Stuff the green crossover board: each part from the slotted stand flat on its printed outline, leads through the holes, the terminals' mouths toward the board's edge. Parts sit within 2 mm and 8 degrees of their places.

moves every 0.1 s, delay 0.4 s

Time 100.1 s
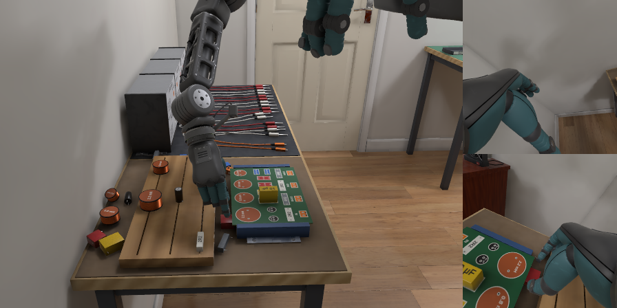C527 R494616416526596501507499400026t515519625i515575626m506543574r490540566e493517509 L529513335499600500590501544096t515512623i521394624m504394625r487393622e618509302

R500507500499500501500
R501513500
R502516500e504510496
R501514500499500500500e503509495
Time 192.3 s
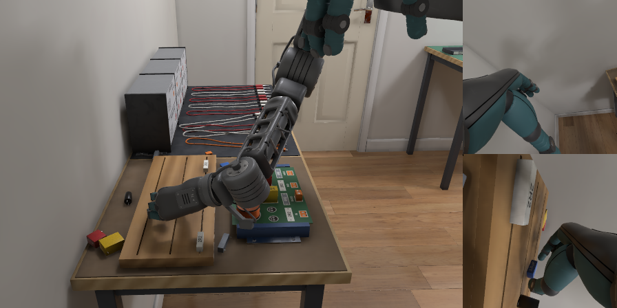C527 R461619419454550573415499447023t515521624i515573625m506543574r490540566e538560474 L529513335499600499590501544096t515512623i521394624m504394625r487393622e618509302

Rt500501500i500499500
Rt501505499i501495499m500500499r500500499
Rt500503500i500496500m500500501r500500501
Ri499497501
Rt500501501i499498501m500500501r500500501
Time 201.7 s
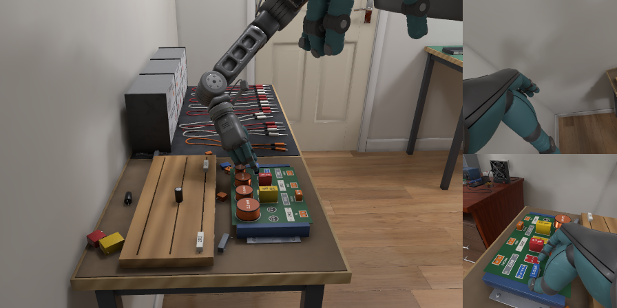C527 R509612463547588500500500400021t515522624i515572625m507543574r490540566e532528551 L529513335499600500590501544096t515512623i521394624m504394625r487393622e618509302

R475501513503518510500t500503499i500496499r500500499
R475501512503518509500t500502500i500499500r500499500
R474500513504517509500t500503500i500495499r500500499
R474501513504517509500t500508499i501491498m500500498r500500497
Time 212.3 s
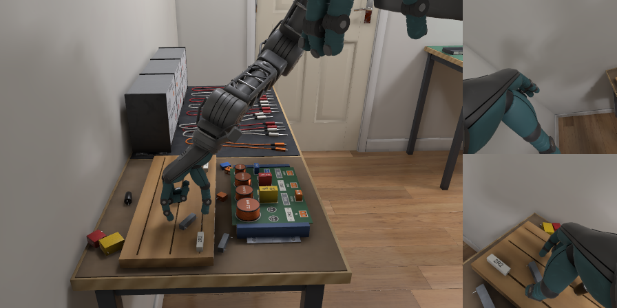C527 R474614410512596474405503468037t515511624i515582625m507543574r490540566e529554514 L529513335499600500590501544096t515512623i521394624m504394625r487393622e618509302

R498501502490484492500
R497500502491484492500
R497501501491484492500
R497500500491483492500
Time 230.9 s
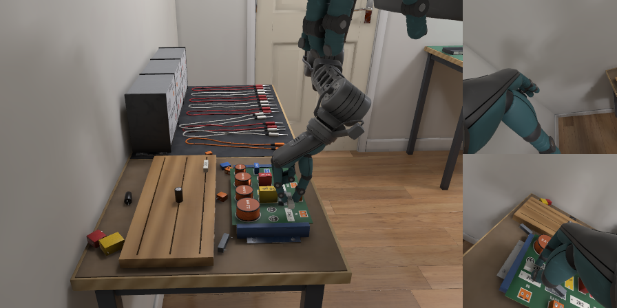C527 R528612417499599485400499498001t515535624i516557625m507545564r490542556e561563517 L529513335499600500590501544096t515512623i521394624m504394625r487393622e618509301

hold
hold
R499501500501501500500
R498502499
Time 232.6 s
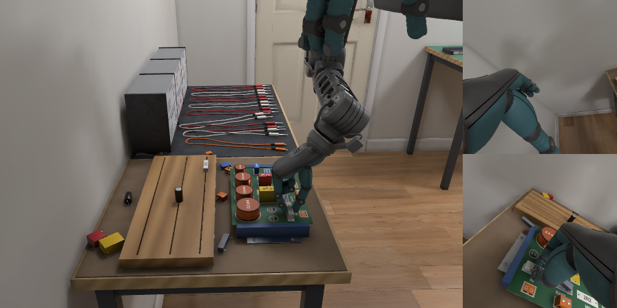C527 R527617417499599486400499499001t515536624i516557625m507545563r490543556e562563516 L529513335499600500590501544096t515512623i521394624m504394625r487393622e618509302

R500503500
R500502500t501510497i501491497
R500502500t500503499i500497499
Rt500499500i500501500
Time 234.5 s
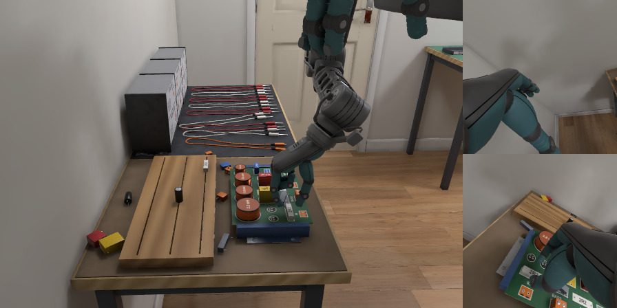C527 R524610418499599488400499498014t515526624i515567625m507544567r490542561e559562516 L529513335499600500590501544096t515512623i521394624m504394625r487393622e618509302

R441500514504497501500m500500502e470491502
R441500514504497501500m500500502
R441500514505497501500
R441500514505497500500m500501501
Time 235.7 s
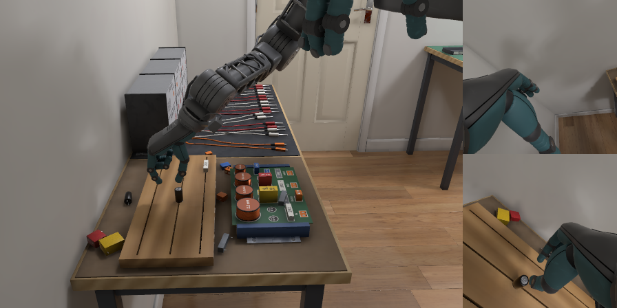C527 R455608434498600506401499485015t515526624i515569625m506544574r490540566e525551514 L529513335499600499590501544096t515512623i521394624m504394625r487393622e618509301

R490529503
R497521500
R500511500
R501505501
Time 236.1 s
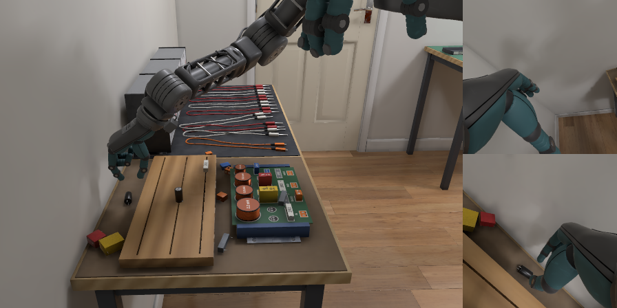C527 R436612439497599511402500482015t515526624i515569625m506544574r490540566e518549508 L528513335499600499590501544096t515512623i521394624m504394625r487393622e618509302

hold
hold
hold
R502505500
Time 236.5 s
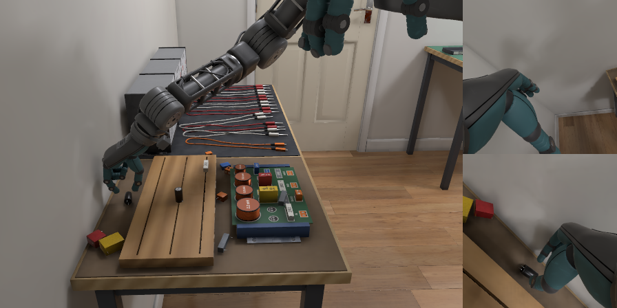C527 R434619439497599512402500482015t515526624i515569625m506544574r490540566e518549505 L529513335499600499590501544096t515512623i521394624m504394625r487393622e618509302

R503510499500499500500
R503513499
R501511500
R500507500
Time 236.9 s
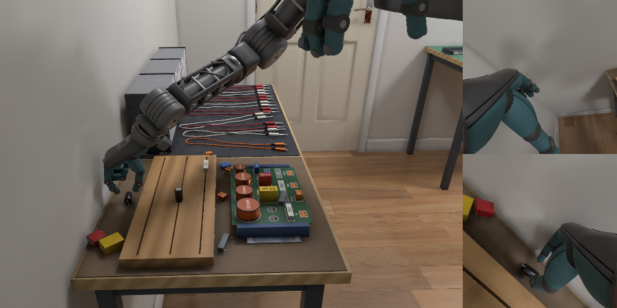C527 R434620439497599512402500482015t515526624i515569625m506544574r490540566e518550505 L529513335499600500590501544096t515512623i521394624m504394625r487393622e618509302

Rt500498501
hold
Rt501502501i500496500
Rt501504500
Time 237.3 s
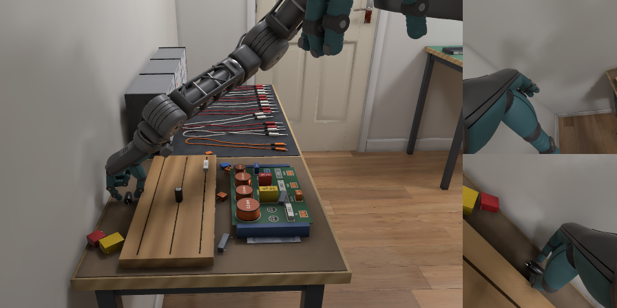C527 R435624439497599512402500481014t515527624i515569625m506544574r490540566e519550504 L529513335499600500590501544096t515512623i521394624m504394625r487393622e618509302

Ri500495500
R500500500t500504500i500495500
Ri500495500
Ri500497499
Rt501505498i501494498m500500498r500501499
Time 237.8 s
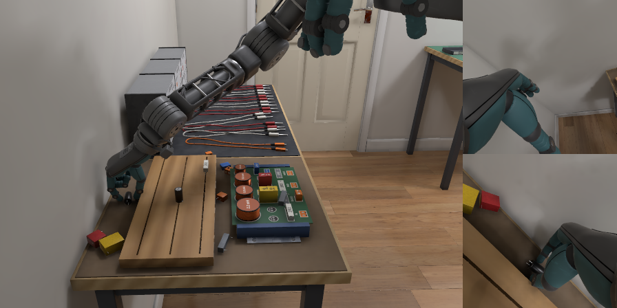C527 R435624439497599512402500481009t515530624i516566625m506544574r490540566e519551504 L529513335499600500590501544096t515512623i521394624m504394625r487393622e618509302

Rt501510497i501490497m500500497r500500497
R500499500t501510496m500500497
R500495500t501511497i502490497m500500497r500500497
R500490500m500500497r500500497
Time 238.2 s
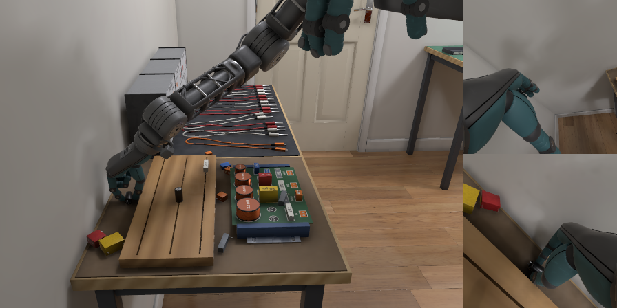C527 R435624439497599512402500481006t515532625i515562625m506544574r490540566e519551504 L529513335499600500590501544096t515512623i521394624m504394625r487393622e618509302

R499489501m500500497
R499490500m500500497r500500497
R500494500
Rm500500497r500501497
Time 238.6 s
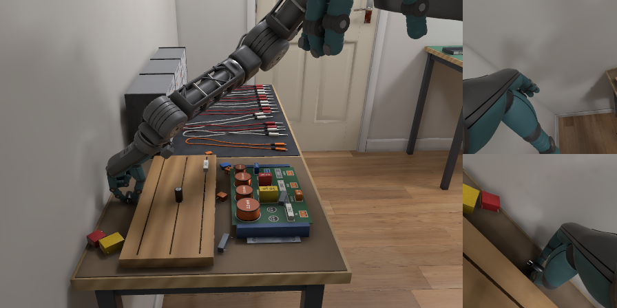C527 R435623439497599512402500481004t515533624i516561625m506544570r490540562e519550505 L529513335499600500590501544096t515512623i521394624m504394625r487393622e618509302

hold
Rm500500497r500501498
hold
R504496501
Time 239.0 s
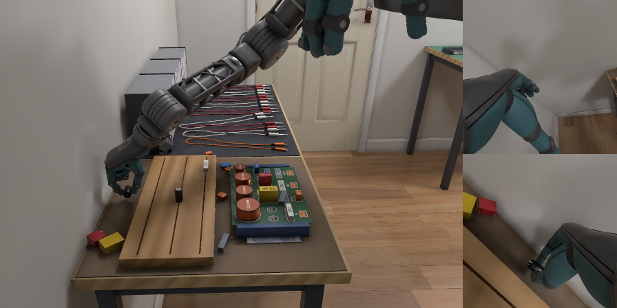C527 R435619439497599512402500481004t515534624i516561625m506544567r490540559e519550506 L529513335499600500590501544096t515512623i521394624m504394625r487393622e618509302

R510490504m500501498r500502499
R522487511500501500500e508499525
R535491518501502500500e515499534
R543496522
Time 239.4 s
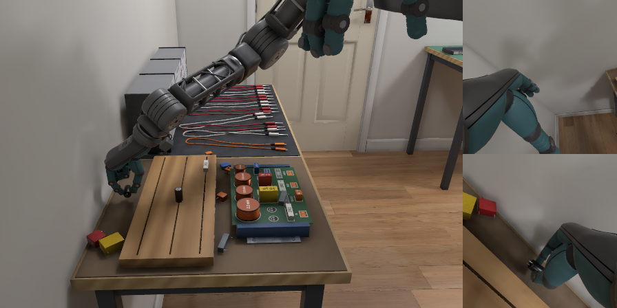C527 R435619439497599512402500481004t515534624i516561625m506544564r490541557e519550506 L529513335499600499590501544096t515512623i521394624m504394625r487393622e618509302

R544500521501502500500
R535502517
R524505511
R512508506
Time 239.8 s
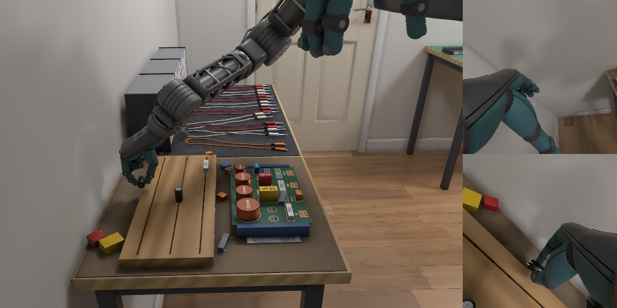C527 R447615445497599513402499482005t515534624i516561625m506545562r490543556e524550518 L529513335499600500590501544096t515512623i521394624m504394625r487393622e618509301

R505509502
R501507500t501505499i500495499
Rt500499500i500499500
R499501500t500498500i500502500
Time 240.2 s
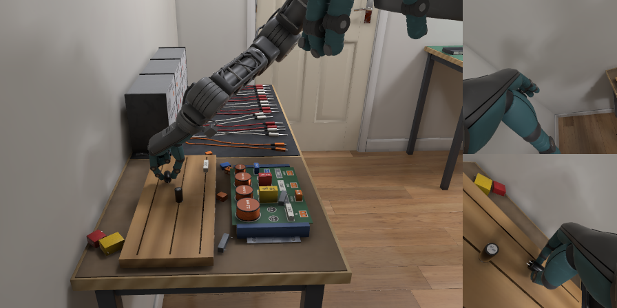C527 R458617451497599513401499484005t515534624i516561625m506545562r490543556e530550526 L529513335499600500590501544096t515512623i521394624m504394625r487393622e618509301

Rt500496500i500504500
Rt500496500i500505500
hold
Ri500503500
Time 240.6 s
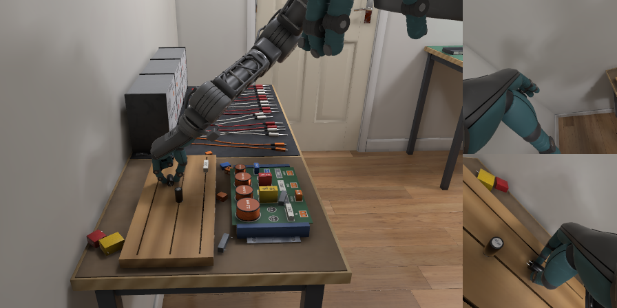C527 R458619451497599514401499484007t515532624i516562626m506545562r490543556e531550525 L529513335499600500590501544096t515512623i521394624m504394625r487393622e618509302

hold
hold
hold
R500492501497500499500t500498500i500501500m500499503r500499502
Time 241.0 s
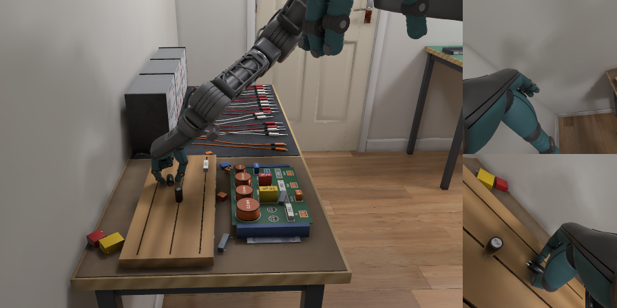C527 R458619451497599514401499484013t515528624i516567625m506545562r490543556e531550525 L529513335499600500590501544096t515512623i521394624m504394625r487393622e618509302

R500485501494500499500t500497500i499502500m500499506r500498506
R500485503489500498500i499501500r500497507
R500492503484500497500m500500506r500498506
R500497504481499497500m500500502r500499505
R499498504479499497500m500500502
R499499504479499496500m500500502
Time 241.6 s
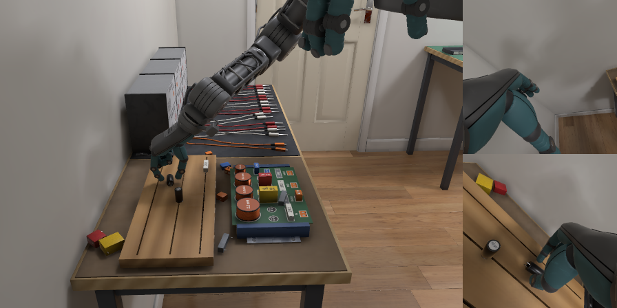C527 R458615451498600508401499484016t515526624i516569625m506544566r490541560e531548529 L529513335499600500590501544096t515512623i521394624m504394625r487393622e618509302

R499499504479500496500e503486519
R500499503480500496500m500500502
R500499504480499497500m500500502
R500500504479499497500
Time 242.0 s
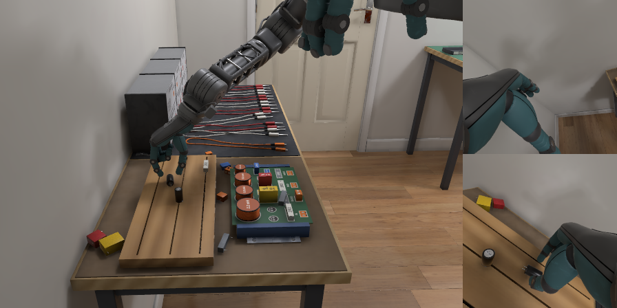C527 R458613451503598482402499483016t515525624i515569625m507544570r490540566e534544537 L529513335499600500590501544096t515512623i521394624m504394625r487393622e618509301

R499500504479499497500m500500502
R499500503481500496500
R499500502483500497500
R499503501487500498500
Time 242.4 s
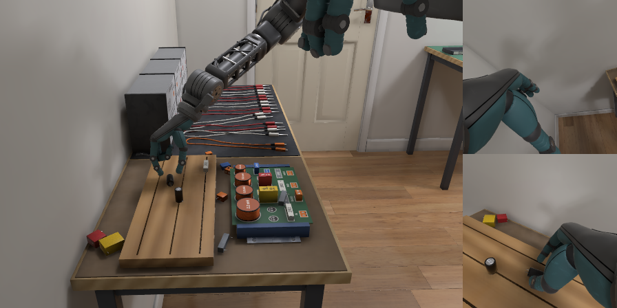C527 R458613452508589455402500482016t515525624i515569625m507544573r490540566e534538544 L529513335499600500590501544096t515512623i521394624m504394625r487393622e618509301

R499505504491500499500
R499504504
hold
hold
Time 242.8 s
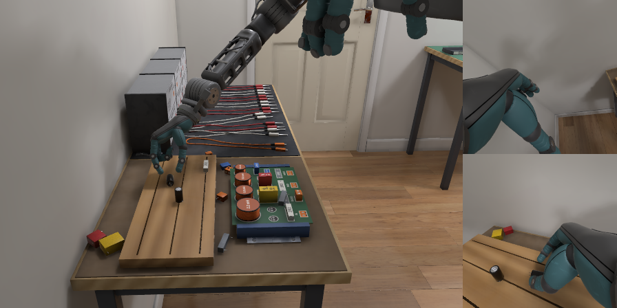C527 R458612451512574434402499481016t515525624i515569625m507544574r490540566e526530546 L529513335499600500590501544096t515512623i521394624m504394625r487393622e618509301

hold
hold
hold
R500505498500501500500
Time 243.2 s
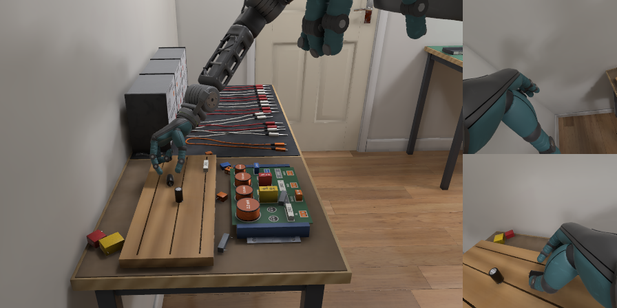C527 R458614452513571430402499481016t515525624i515569625m507544574r490540566e522526546 L529513335499600500590501544096t515512623i521394624m504394625r487393622e618509302

R500511497500502500500
R501515498
R500512500
R499507501
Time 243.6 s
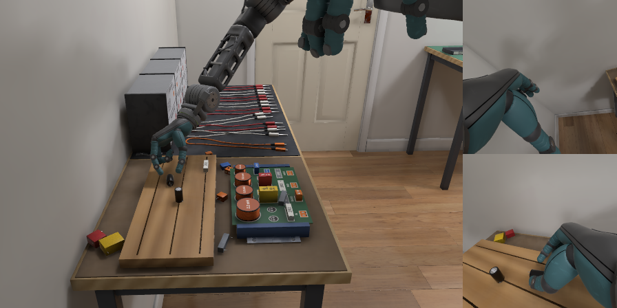C527 R458614452513571430402499481016t515525624i515569625m507544574r490540566e522527545 L529513335499600500590501544096t515512623i521394624m504394625r487393622e618509301

hold
hold
Rt500504500i500495500
hold
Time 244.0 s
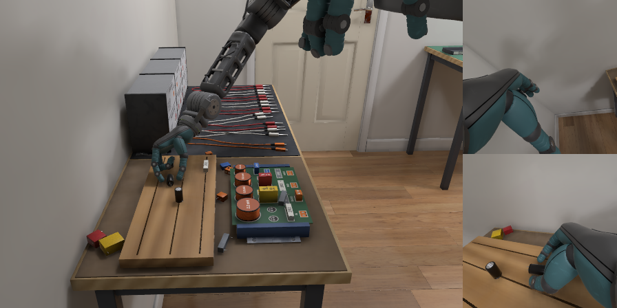C527 R458619452512571430402499482016t515525624i515569625m507544574r490540566e523530543 L529513335499600500590501544096t515512623i521394624m504394625r487393622e618509302

Rt500504500i500495500
Rt500504500i500495500
Ri500495500
Rt500503500
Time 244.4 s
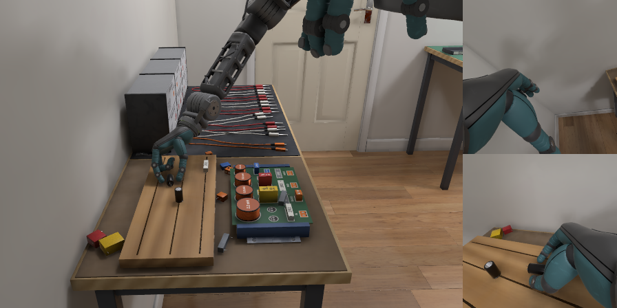C527 R458619452512571430402499482012t515528624i515566625m507544574r490540566e523530543 L529513335499600500590501544096t515512623i521394624m504394625r487393622e618509302

Rt500501500
Rt500505499i501494498m500500499r500500499
Rt501509497i502490496m500500497r500500497
Rt501511496i502489496
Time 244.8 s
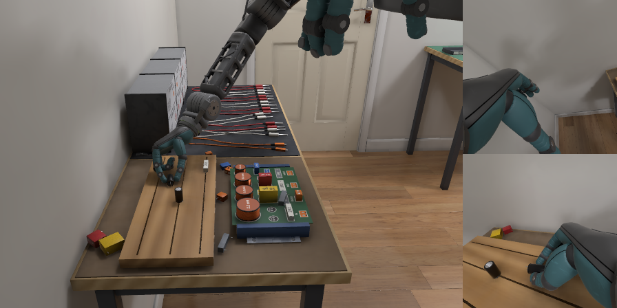C527 R458619452512571430402499482007t515531624i515561626m507544574r490540566e523530543 L529513335499600500590501544096t515512623i521394624m504394625r487393622e618509302

R500499500t501512497m500500497r500500497
R500495500m500500497r500500497
R500490500t501511497m500500497
R500488500m500500497r500500497
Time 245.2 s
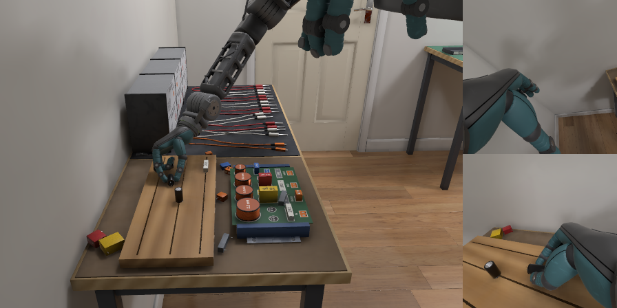C527 R458619452512571430402499482005t515532624i516559625m507544572r490540563e523530543 L529513335499600500590501544096t515512623i521394624m504394625r487393622e618509302

R500490500
Rm500500497r500501497
R500498500
Rm500500497r500501498
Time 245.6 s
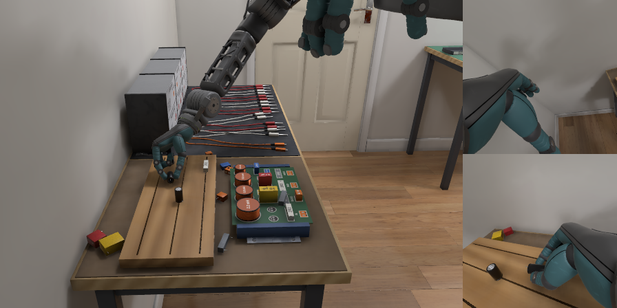C527 R458616452512571430402499482005t515532624i516560625m507544568r490540560e524530545 L529513335499600500590501544096t515512623i521394624m504394625r487393622e618509301

hold
Rm500501498r500501499
R502494497
R505484495502500500500
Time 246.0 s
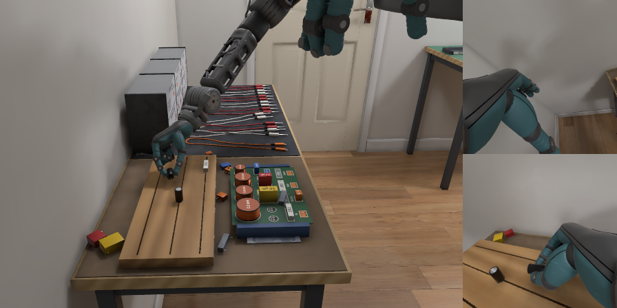C527 R458614452512571430402499482005t515532624i516560625m507544565r490541557e525529545 L529513335499600500590501544096t515512623i521394624m504394625r487393622e618509302

R511480490506499501500m500500499r500501499
R518485486512499503500
R523490482517499504500
R526494481519500505500
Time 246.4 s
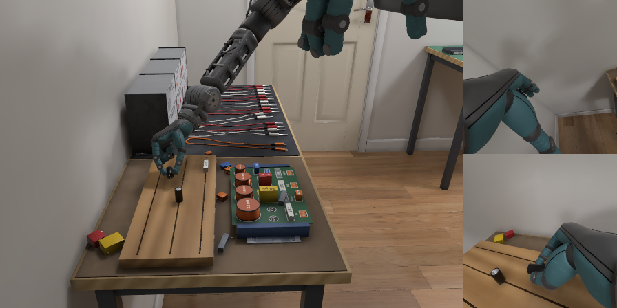C527 R459611451512571431402499482005t515532624i516560625m507545563r490542556e528531546 L529513335499600500590501544096t515512623i521394624m504394625r487393622e618509301

R526495480520499505500e523525481
R527497479521499505500e516521479
R527496478521499505500e510520477
R528496478521499505500e508520474
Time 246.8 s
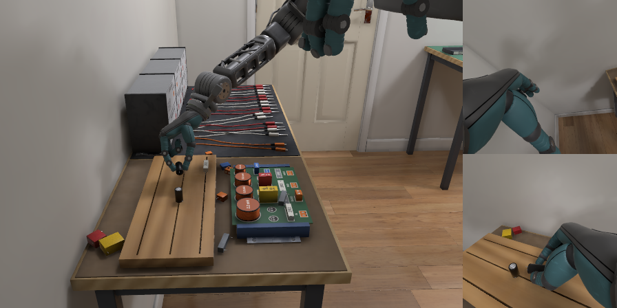C527 R467607446509584447402498481005t515532624i516560625m507545563r490543555e545544543 L529513335499600500590501544096t515512623i521394624m504394625r487393622e618509302

R529497478521499505500e505519472
R528498478521499505500
R528498478520499505500
R528498478520499504500
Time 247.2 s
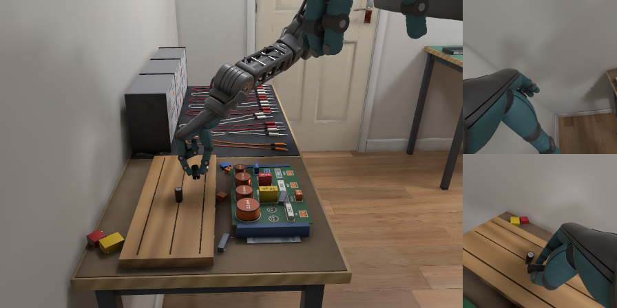C527 R478606438503596473402497480005t515532624i516560625m507545563r490543555e550553534 L529513335499600499590501544096t515512623i521394624m504394625r487393622e618509302

R529498479521499504500
R528498478521499504500
R528499478521499505500
R528499479521499505500
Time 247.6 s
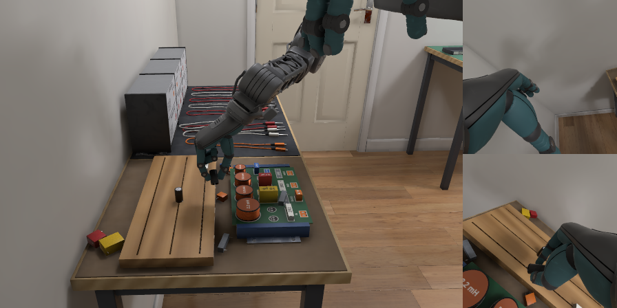C527 R489606431496600501402496478005t515532624i516560625m507545563r490543555e552560521 L529513335499600499590501544096t515512623i521394624m504394625r487393622e618509302

R529500479521499505500e499507458
R528499479520499504500e499504458
R528499479520500504500e501502457
R528500479520500504500
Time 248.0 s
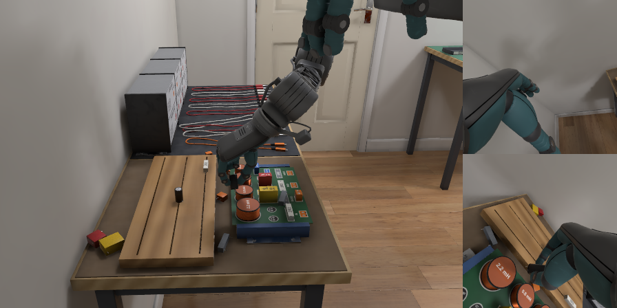C527 R501605424489595530403496476005t515532624i516560625m507545563r490543555e553565504 L529513335499600499590501544096t515512623i521394624m504394625r487393622e618509302

R527504480520499504500
R522512483517499504500
R516519488512500503500t502511497
R508521495506500501500
